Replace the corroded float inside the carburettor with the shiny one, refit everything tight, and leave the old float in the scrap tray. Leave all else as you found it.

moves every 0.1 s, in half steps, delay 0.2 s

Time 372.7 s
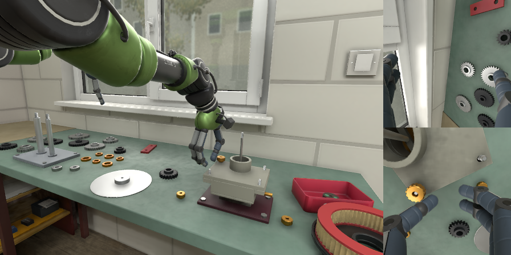C513 R513557394500600500426500433027t500480644i512524646m488524646e464484305 L413512481528572563468569435126t500575645i512426647m488426647e375485380

R541500484t500493502
R536498451t500493501
R512500433t500496501
R488500434
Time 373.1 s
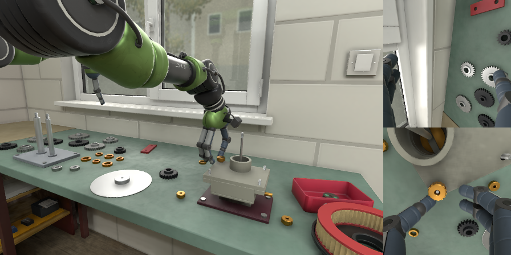C513 R520557396500600500426500433036t500471646i512524646m488524646e465485310 L413512482528572563468569435126t500575645i512426647m488426647e375485380

R486502447t500506499
R504502463t500510498
R524500502t500511498
R538500535t500505499
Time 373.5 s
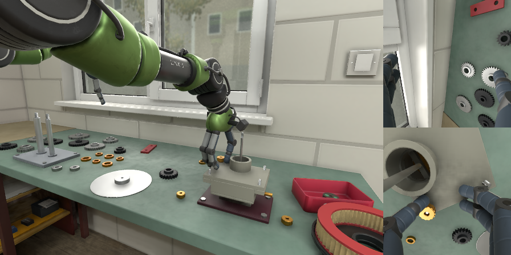C513 R520557388500600500426500433038t500469646i512524646m488524646e461484305 L414511481528572563468569435126t500575645i512426647m488426647e376485380

R530498553t500502500
R514500553t500499500
R481498542
R459498528
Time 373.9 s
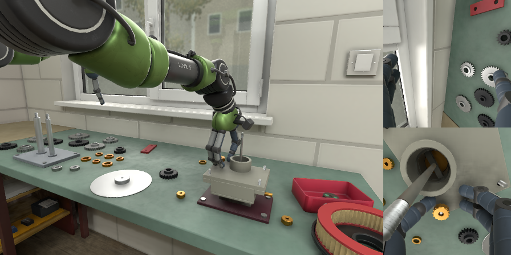C513 R525557394500600500426500433032t500476645i512524646m488524646e465485311 L413512482528572563468569435126t500575645i512426647m488426647e376485380

R469498490
R490498456
R494498440
R483500440
